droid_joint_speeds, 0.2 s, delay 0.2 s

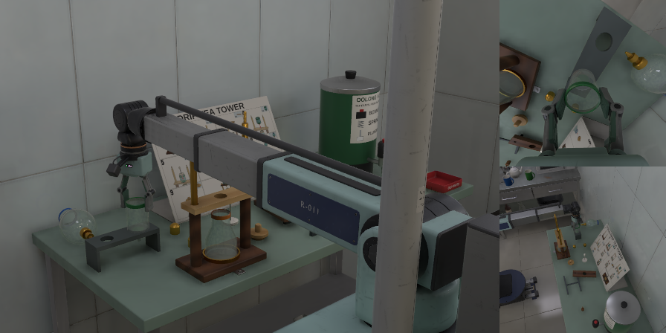R joints 0 91 187 187 0 -91 60, 884 5 135, 0 0 -100, 87 50 0, 55. Torso joints 684. Base. Camera -512 799 791, 72 -60 -33, -64 -77 0

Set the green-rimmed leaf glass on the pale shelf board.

[0.02, 0.22, -0.010, -0.010, 0.00, -0.22, -0.02, 0.53, 0.000, 0.000, 0.000, 0.00]
